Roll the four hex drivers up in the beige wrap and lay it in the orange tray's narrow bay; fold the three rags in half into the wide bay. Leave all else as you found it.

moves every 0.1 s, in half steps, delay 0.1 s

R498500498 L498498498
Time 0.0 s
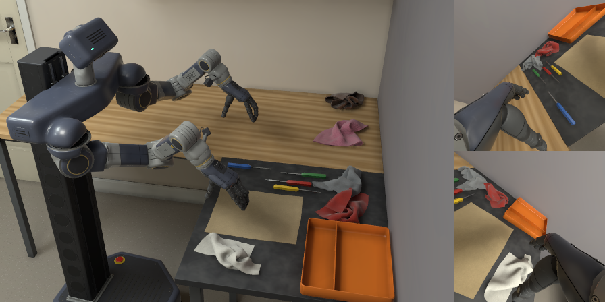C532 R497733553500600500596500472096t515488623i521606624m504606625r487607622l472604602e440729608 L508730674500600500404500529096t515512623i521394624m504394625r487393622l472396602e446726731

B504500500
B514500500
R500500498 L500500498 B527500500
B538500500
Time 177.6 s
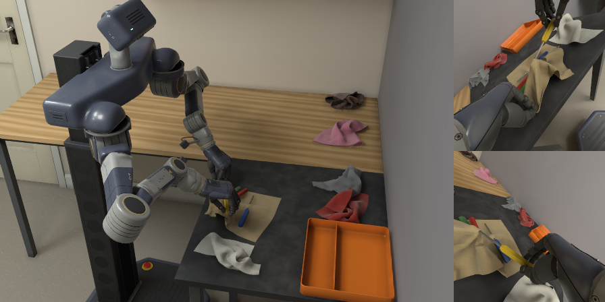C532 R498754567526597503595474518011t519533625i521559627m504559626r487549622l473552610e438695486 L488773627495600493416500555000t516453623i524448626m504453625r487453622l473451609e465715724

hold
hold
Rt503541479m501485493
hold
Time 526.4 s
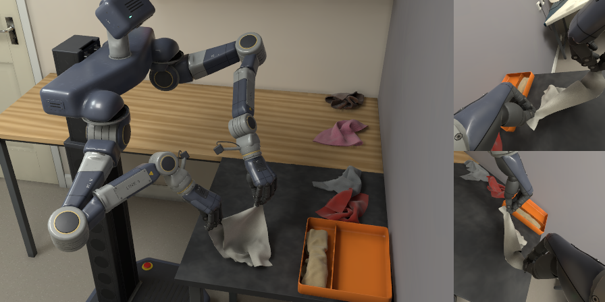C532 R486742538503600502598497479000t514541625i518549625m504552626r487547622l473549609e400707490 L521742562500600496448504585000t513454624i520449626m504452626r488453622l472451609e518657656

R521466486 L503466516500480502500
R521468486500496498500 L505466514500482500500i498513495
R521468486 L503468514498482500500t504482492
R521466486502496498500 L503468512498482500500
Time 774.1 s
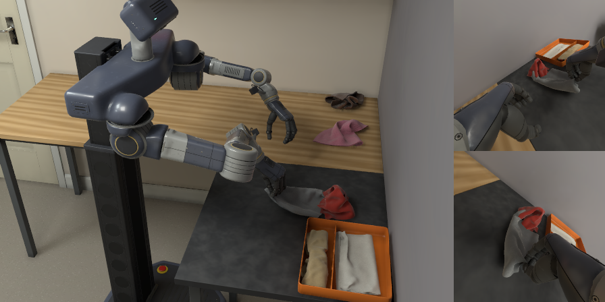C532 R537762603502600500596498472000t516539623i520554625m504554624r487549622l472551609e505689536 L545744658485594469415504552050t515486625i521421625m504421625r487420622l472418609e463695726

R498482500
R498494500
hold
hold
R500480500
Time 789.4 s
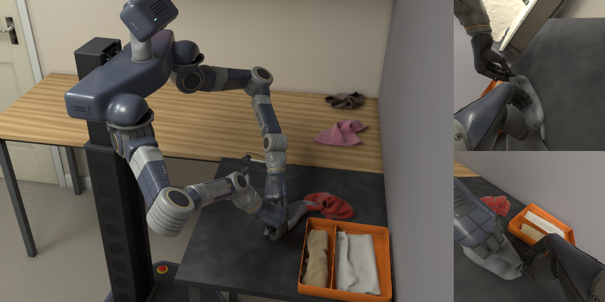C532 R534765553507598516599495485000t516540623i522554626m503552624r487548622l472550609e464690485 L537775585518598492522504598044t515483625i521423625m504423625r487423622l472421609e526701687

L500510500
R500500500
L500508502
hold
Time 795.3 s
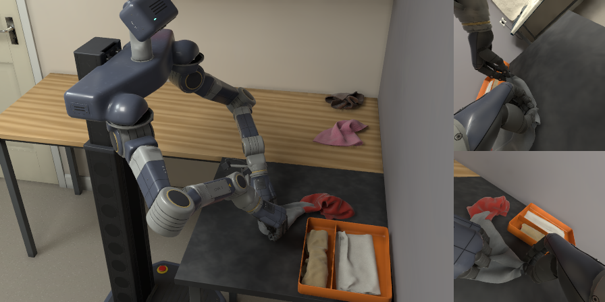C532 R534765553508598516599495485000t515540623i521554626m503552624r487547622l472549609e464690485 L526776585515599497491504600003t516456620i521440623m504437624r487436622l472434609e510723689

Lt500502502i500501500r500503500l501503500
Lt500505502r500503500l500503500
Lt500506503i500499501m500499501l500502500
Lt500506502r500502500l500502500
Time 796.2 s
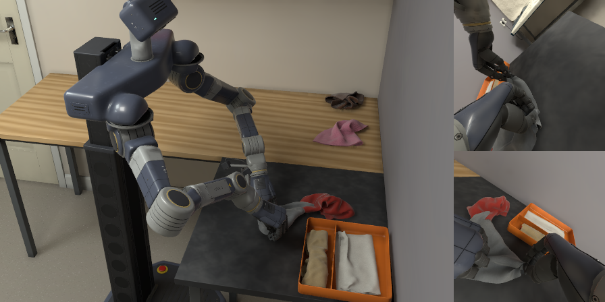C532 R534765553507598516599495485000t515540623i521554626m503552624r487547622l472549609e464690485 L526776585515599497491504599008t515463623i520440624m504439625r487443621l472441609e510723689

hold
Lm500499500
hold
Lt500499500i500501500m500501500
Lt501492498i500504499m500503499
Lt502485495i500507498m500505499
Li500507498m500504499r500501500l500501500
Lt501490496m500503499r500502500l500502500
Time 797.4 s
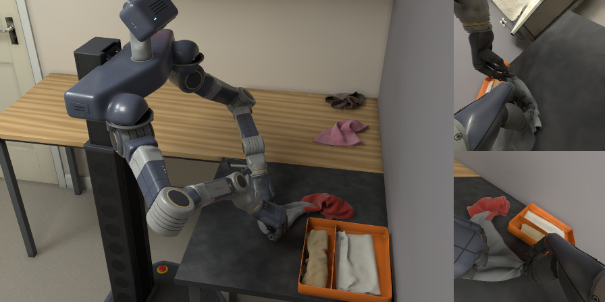C532 R534765553507598516599495485000t515540623i521554626m503552624r487547622l472549609e464690485 L526776585515599497491504599000t515452620i521444624m504445623r487444621l472443609e510723689

Lt502493497i499507498
Lm500501500r500501500
Ll500501500
Lr500501500
Lm500501500
Li500507498
Lr500501500
R498496500 L500500504t502492497m500501499
R496490502500496500500 L500482504502498504500i500507497l500501500
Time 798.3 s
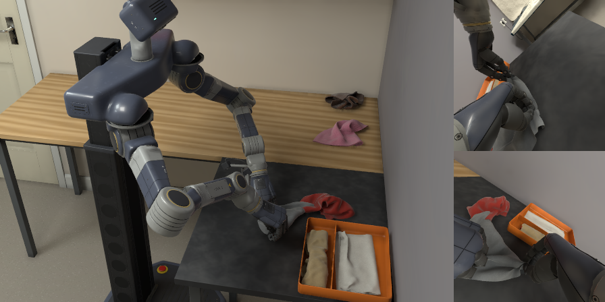C532 R534765553507598516599495485000t515540623i521554626m503552624r487547622l472549609e464690485 L526776585515599497491504599000t515452620i521444624m504446624r487446621l472444609e510723689

R494484504498494500500 L502462506502496506500i500508497m500502500
R494480506496494500500 L502452506500498506500r500501500
R495478508496494500500 L502454506500498506500t502492497
R497478508498494500500 L501456508500496506500t500506504i499502501m500502501r500505500l500505500e516476505
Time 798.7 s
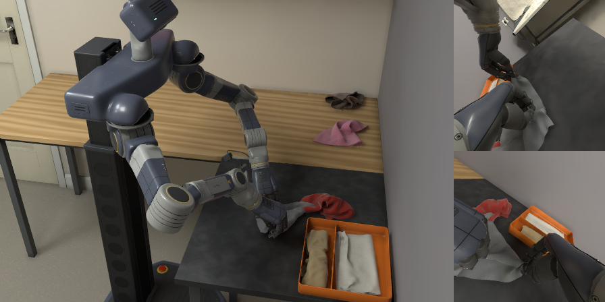C532 R533761553507599515599495489000t515540623i521554626m503552624r487547622l472549609e464687485 L527768586511599498489503599000t515452620i522444624m504446624r487447621l472445609e512720690

R498476506498494500500 L501458508500496506500m500503501
R500474506496494500500e512468503 L503460510500496504500t500504503i500504500r500501500l500501500
R501474508498494500500e514466505 L505462510498496504500t501500500i500503499m501500500
R501478508498494500500e512474505 L505468512t501491497i500507498m501502499
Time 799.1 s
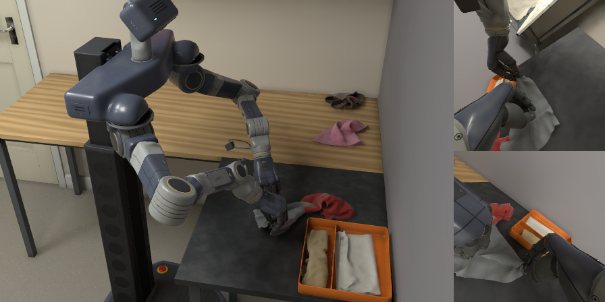C532 R533756554506599513600494494000t515540623i521554626m503552624r487547622l472549609e466681485 L527759588507600498486503599000t515457624i521446626m504449625r487451621l472449609e514715692

R500488506e506488502 Lt502483493i499510496m500504498l500499500
L500496502500498500500t501491497i499506498m500503499
Lt501499500i499502499m500501500
Lt501499500
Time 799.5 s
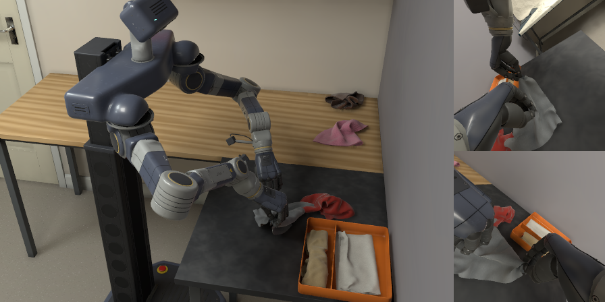C532 R534754555506599512600494496000t515540623i521554626m503552624r487547622l472549609e467678485 L528756589506600497484504599000t515455623i521446626m504449625r487450622l472447609e515714693

L498500500500498500500r500499500
R498500500500498500500 L498502500500488502500t500505500i500497500m500494500r500493501l499494501
R496504500500494500500 L500506502498478502500t500517501i501486501m500488501r500485501l499485501
R496504498502494500500 L500508502498474504500t500525501i500478501m500479501r500476501l500481500
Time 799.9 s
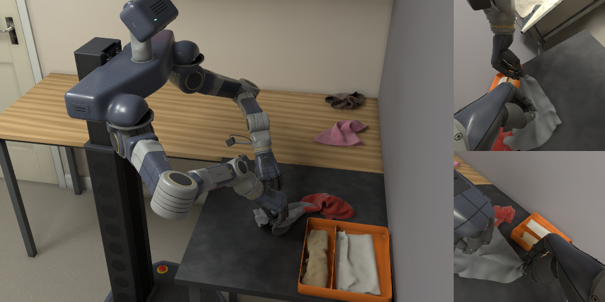C532 R534754555506599512600494497000t515540623i521554626m503552624r487547622l472549609e467678485 L528757589505600497478504597000t515459624i521444625m504446625r487445622l472444610e514715693

R496504498502494500500 L498510500500474504500t500521500i500482500m500484500r501483499l500484500
R496506498500492500500 L500510500500474502500m500487499r501489499l501490499
R496506498500492500500 L500512500498474502500i500497499l501493499
R496506498502494500500 L500512500498474502500
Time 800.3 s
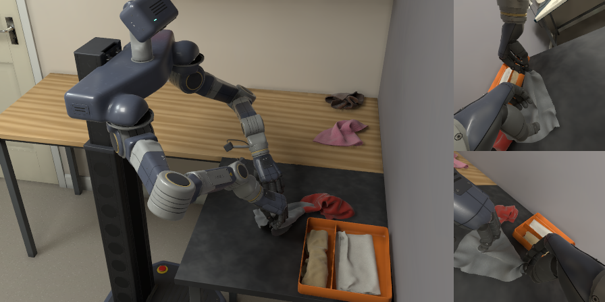C532 R533756555505599513600495503000t515540623i521554626m503552624r487547622l472549609e466677485 L528759589503600497459504591042t515482624i521424626m504425625r488424622l472424610e510721692

R496504498502494500500 L500512502500474502500
R496504498500492500500 L500512502500474502500l500499500
R498506498500492500500 L498514500500474500500
R498506498500492500500 L498514500500474500500e487522481
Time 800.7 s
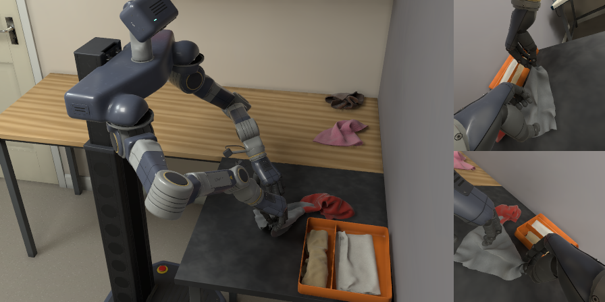C532 R533757554504599514600495508000t515540623i521554626m503552624r487547622l472549609e465676484 L529762589502600497441504581045t515483624i521423625m504423625r488423622l473421609e506728689

R496506498500492500500 L500514500502474500500
R496506498500492500500 L500516502502474500500
R496506498500490500500 L500518502500474500500
R496506498500490500500 L500518500500474500500
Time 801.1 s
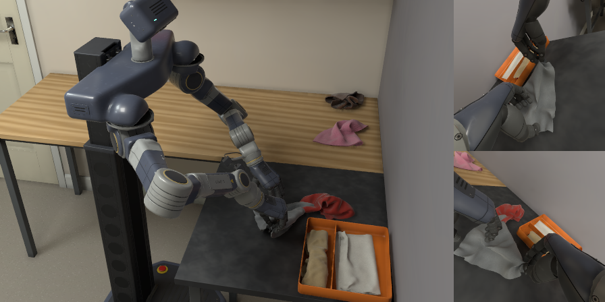C532 R532758553503599515599495514000t515540623i521554626m503552624r487547622l472549609e464675484 L529766589502600498426503567045t515483624i521423625m504423625r488423622l473421609e502733685

R498506498500492498500 L500518500500474500500
R498506498500492500500 L500520502500474500500
R496506498500490500500 L498518502502476500500
L498510500502486500500
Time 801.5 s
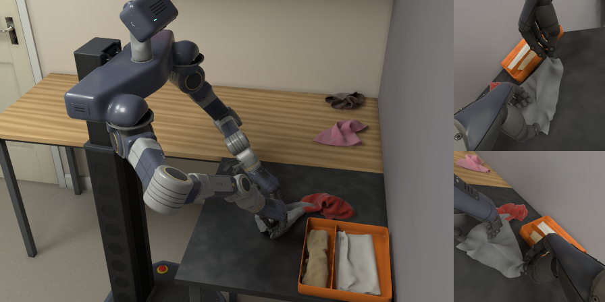C532 R532760553502599515598495520000t515540623i521554626m503552624r487547622l472549609e464673484 L529770589502600498415503553045t515483624i521423625m504423625r488423622l473421609e497738681

hold
R498500502
hold
L498500502
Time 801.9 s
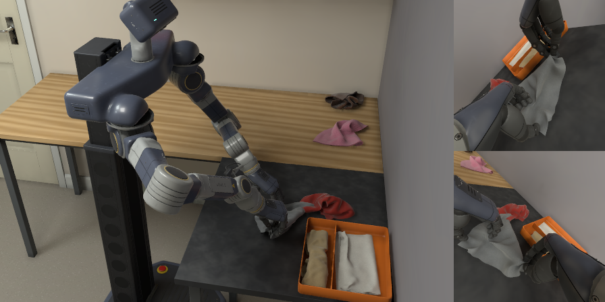C532 R532760553502599515597494523000t515540623i521554626m503552624r487547622l472549609e464672484 L529771589502600499412502548045t515483624i521423625m504423625r488423622l473421609e496740678

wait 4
R498500504
hold
hold
hold
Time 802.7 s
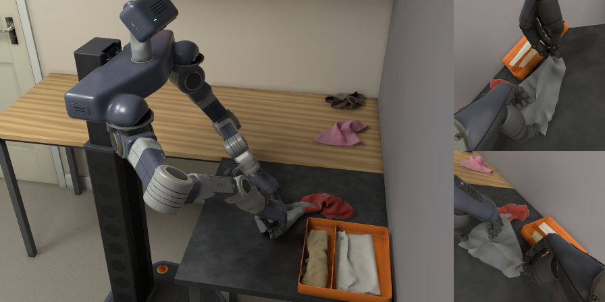C532 R532761553502599515597494523000t515540623i521554626m503552624r487547622l472549609e464673484 L529771589502600499412502548045t515483624i521423625m504423625r488423622l473421609e496740679

L498506502
L498512502
L500514502
L500514500
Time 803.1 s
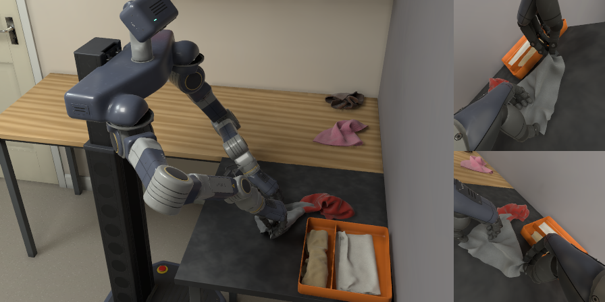C532 R532761553502599515597494523000t515540623i521554626m503552624r487547622l472549609e464673484 L529773589502600499412502548045t515483624i521423625m504423625r488423622l473421609e496740679

L498516500
L498514502
L498508502
hold
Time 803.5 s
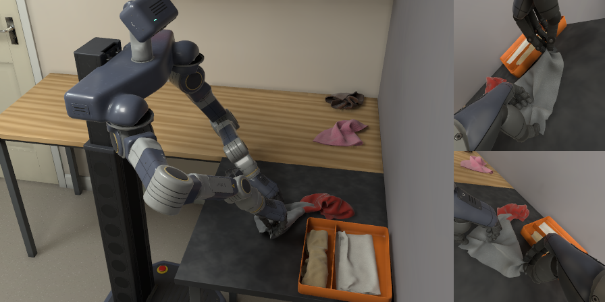C532 R532761553502599515597494523000t515540623i521554626m503552624r487547622l472549609e464673484 L529776589502600499412502548045t514483624i521423625m504423625r488423622l473421609e495740679

Lt501500500
hold
Lt501496500i500504500m500504500r500504500l500504500
Li500505500m500505500r500505500l500505500
Li500505500r500505500l500505500
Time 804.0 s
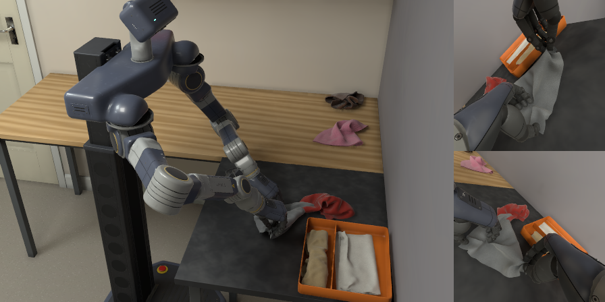C532 R532761553502599515597494523000t515540623i521554626m503552624r487547622l472549609e465673484 L529776589502600499412502548042t515482624i521426625m504425625r488425622l473423609e495740679

Lt500496500i500505500m500505500r500505500l500505500
Li500505500m500505500r500505500l500505500
Lt500496500i500505500m500505500r500505500l500505500
Lt501496500i500505500m500505500r500505500l500505500
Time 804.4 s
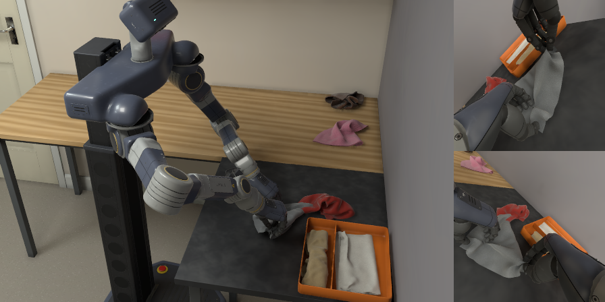C532 R532761553502599515597494523000t515540623i521554626m503552624r487547622l472549609e465673484 L529776589502600499412502548033t514480624i521432625m504431625r488432622l473430609e495740679

Lt501496500i500505500m500505500r500505500l500505500
Lt501495500i500505500m500505500r500505500l500505500
Li500505500m500505500r500505500l500505500
Lt500495500i500505500m500505500r500505500l500505500
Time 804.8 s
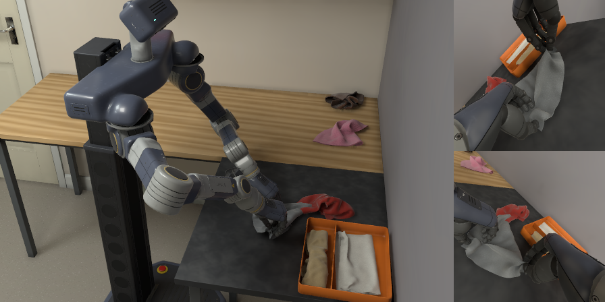C532 R532761553502599515597494523000t515540623i521554626m503552624r487547622l472549609e465673484 L529776589502600499412502548023t515476624i521438626m504438625r488438622l472436609e495740679

Lt500495500i500506500m500505500r500505500l500505500
Lt500495500i500506500m500505500r500505500l500505500
Lt500495500i500506500m500505500r500505500l500505500
Lt500494500i500507499m500505500r500506500l500505500
